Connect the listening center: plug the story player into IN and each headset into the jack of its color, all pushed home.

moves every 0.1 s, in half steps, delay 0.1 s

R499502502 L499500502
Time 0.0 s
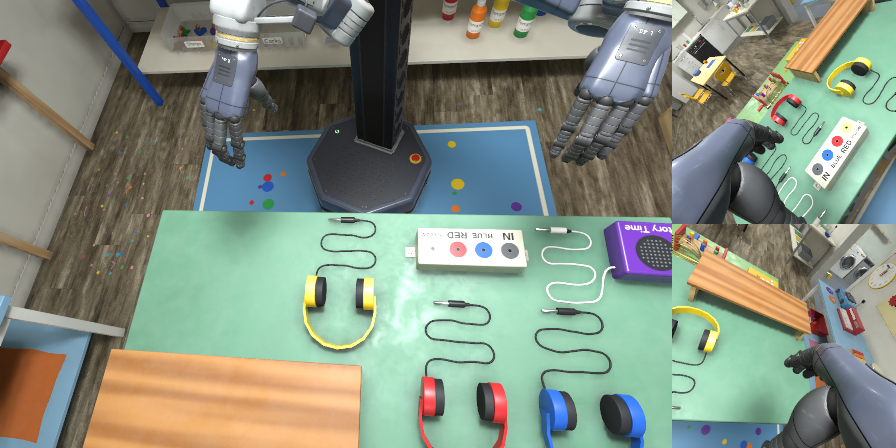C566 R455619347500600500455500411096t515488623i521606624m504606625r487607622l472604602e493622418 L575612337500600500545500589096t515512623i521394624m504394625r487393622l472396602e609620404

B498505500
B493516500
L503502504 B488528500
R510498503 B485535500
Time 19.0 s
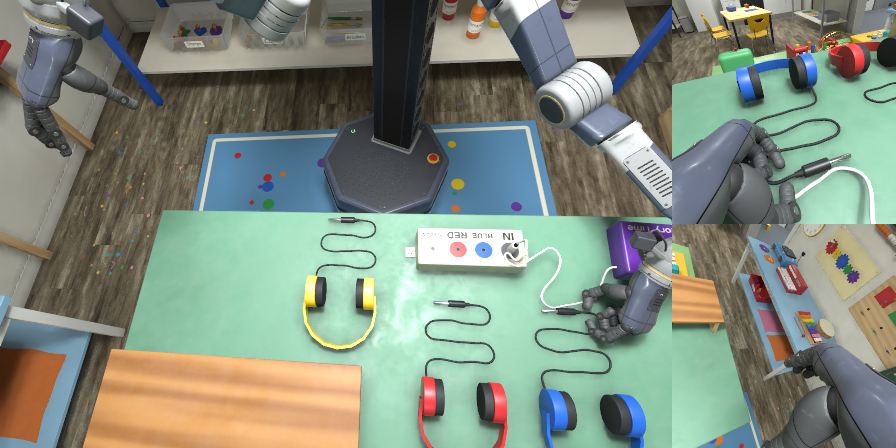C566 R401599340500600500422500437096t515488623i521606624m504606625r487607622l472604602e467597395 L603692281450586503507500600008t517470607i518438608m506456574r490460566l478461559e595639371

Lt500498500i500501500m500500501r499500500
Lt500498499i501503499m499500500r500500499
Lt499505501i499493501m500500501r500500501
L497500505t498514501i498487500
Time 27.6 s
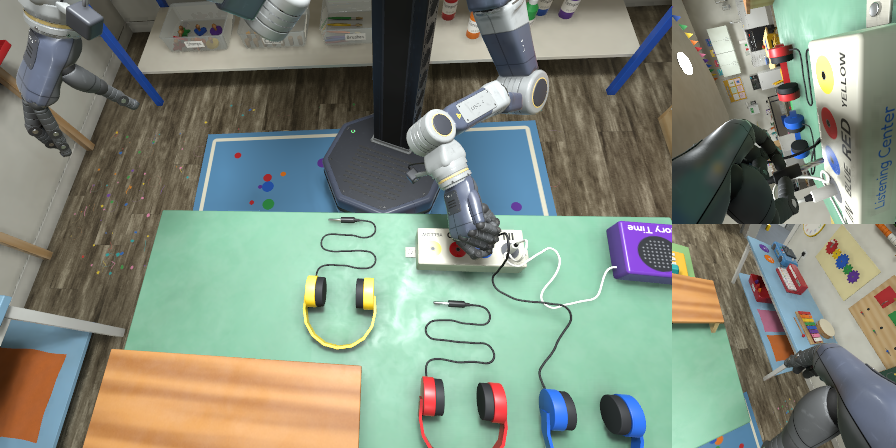C566 R401599340500600500422500437096t515488623i521606624m504606625r487607622l472604602e467597395 L560665311581547464539504592002t518465606i518441608m506455564r490457557l478458551e587665398

hold
L499504502504500493500
L498508504506500487500
L498508504
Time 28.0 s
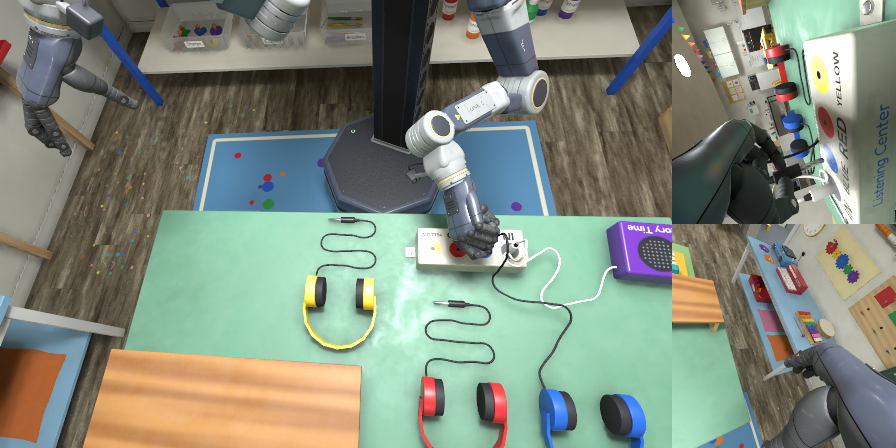C566 R401599340500600500422500437096t515488623i521606624m504606625r487607622l472604602e467597395 L560665311582545465539501592002t518465606i518441608m506455564r490457557l478458551e587665397

L499510502e504496497
L501512503
L501512503
L499514502
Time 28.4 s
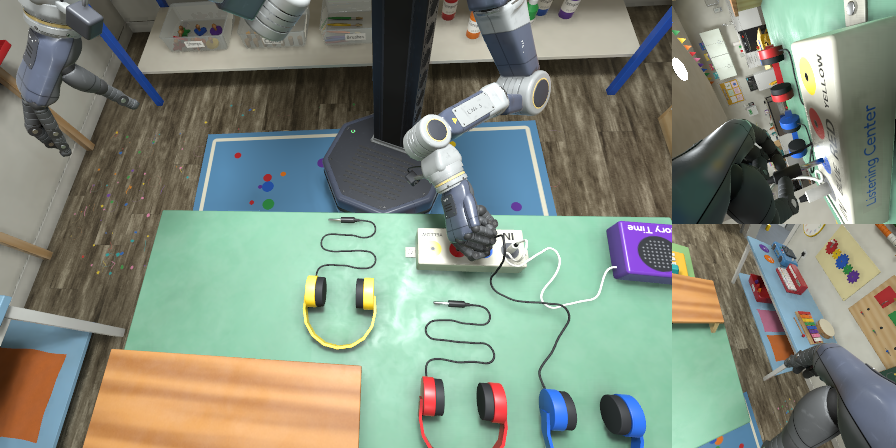C566 R401599340500600500422500437096t515488623i521606624m504606625r487607622l472604602e467597395 L560667311583543466539499592002t518465606i518441608m506455564r490457557l478458551e587664397

L499514502
hold
hold
hold
L502506501t501493497i501507496m500500501r500501501l501500501
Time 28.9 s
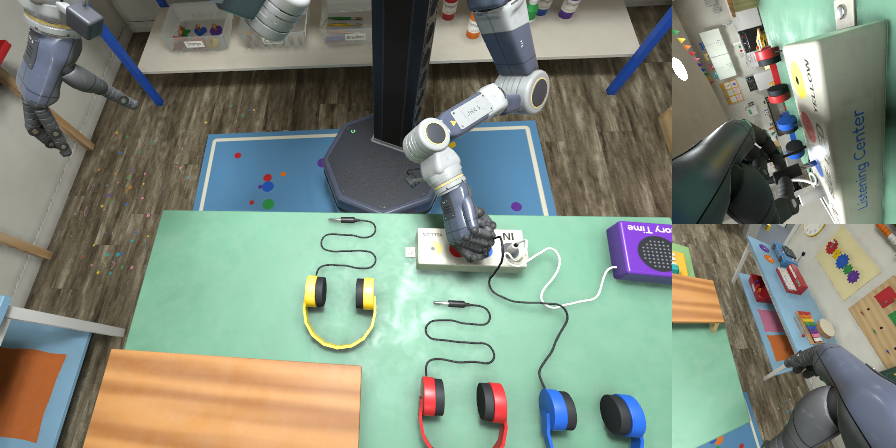C566 R401599340500600500422500437096t515488623i521606624m504606625r487607622l472604602e467597395 L560669311583543465539499592002t518465606i518441608m506455564r490457557l478458551e587665398

L502512501t501489495i502511494r500501500
L501516503t502488494i503512493m500500499
L499522502t502485492i503514491r500499499
L499526502t502483490i502517489l500500499
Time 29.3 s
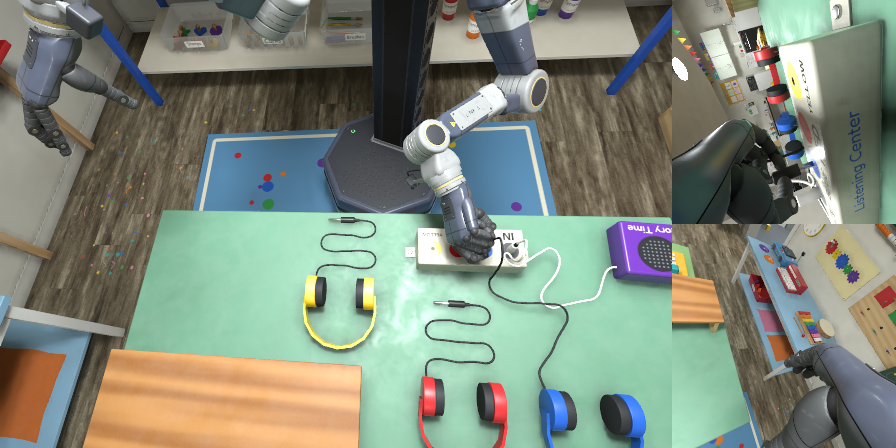C566 R401599341500600500422500437096t515488623i521606624m504606625r487607622l472604602e467597395 L560671311583543465539499592001t518464606i519441608m506455564r490458557l479458552e587665399

L501530503t504481488i501519487
L502536501t506478486i503521485
L501538503t507476484i504523483
L499532502t506476483i505523482
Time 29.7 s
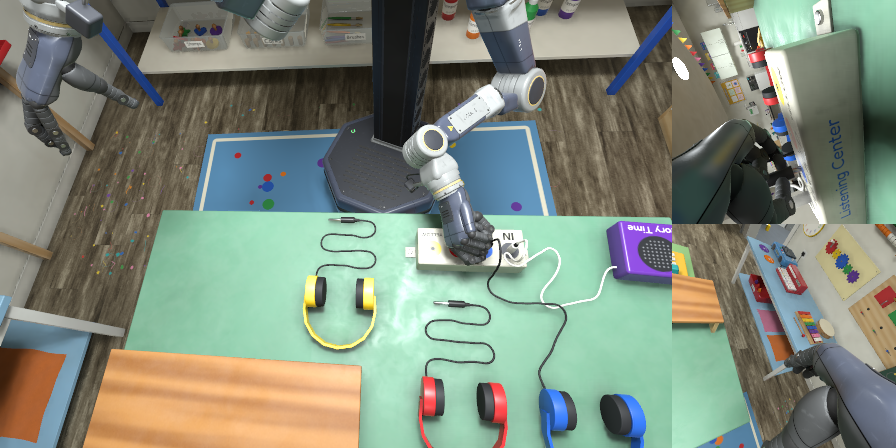C566 R401599341500600500422500437096t515488623i521606624m504606625r487607622l472604602e467597395 L560674311583543465539500592001t515464605i519441608m506455563r490457556l478458551e586666401

hold
L499504502
L500494500
L500492500
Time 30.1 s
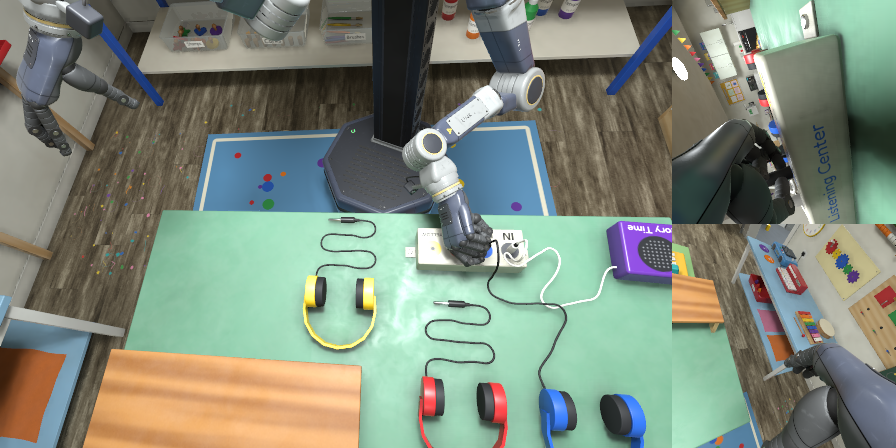C566 R401599341500600500422500437096t515488623i521606624m504606625r487607622l472604602e467597395 L560677311583543465539500592000t515463606i518441608m506455563r490457556l478459551e586666402

hold
hold
L502498501t502487492i502513492
L503500499500500500500t499500500i500501500
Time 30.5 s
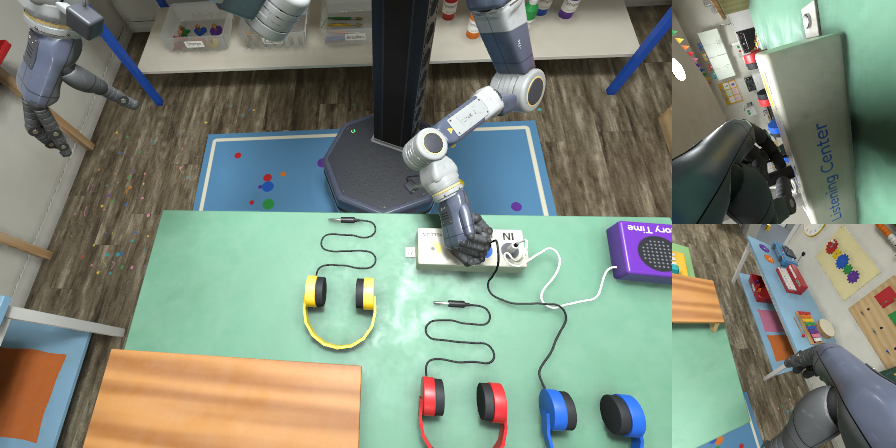C566 R401599340500600500422500437096t515488623i521606624m504606625r487607622l472604602e467597395 L560676311583544466539499592000t516464606i518441608m506455563r490457556l478459551e586666401

Lt500502500i500499500
Lt500503501i500497500
Lt501503500i500496500
Lt500507501i499493500m500501503r500501502l500501501
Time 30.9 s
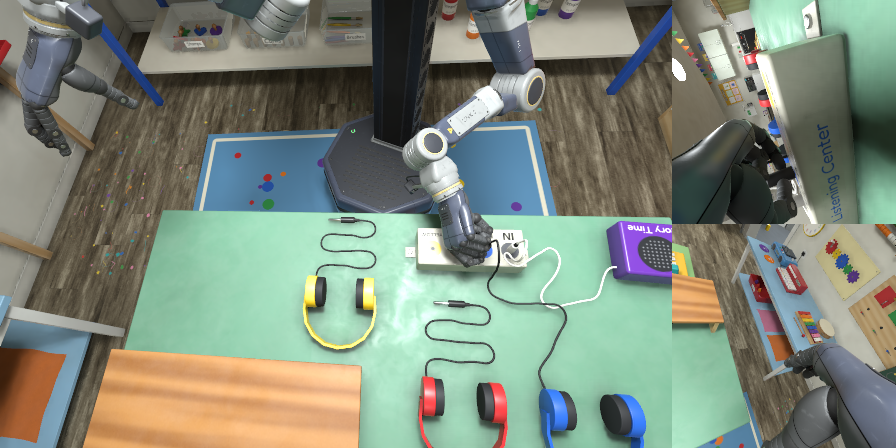C566 R401599340500600500422500437096t515488623i521606624m504606625r487607622l472604602e467597395 L560676311583544466539499592004t516467606i518439608m506455563r490457556l478459551e586666401

L502500501t501508501m500501506r500503504l501503503
L501498503t501504500m500500506r500501503l500502505
L499486502497500505500m500500506r500503504
L501472503496500509500m500500505r500502504l500500502
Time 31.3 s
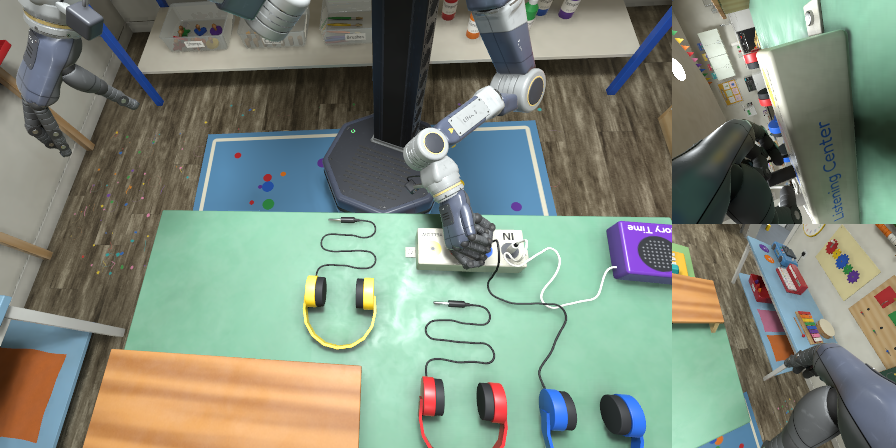C566 R401599340500600500422500437096t515488623i521606624m504606625r487607622l472604602e467597395 L560676311583544466539499592014t517474607i517433608m506456569r490459560l478461555e586666401

L501466503495500506500m500501504l501500502e507494490
L501468503r500500502
L500482500m500500501r500500502l500500502
Ll500500502
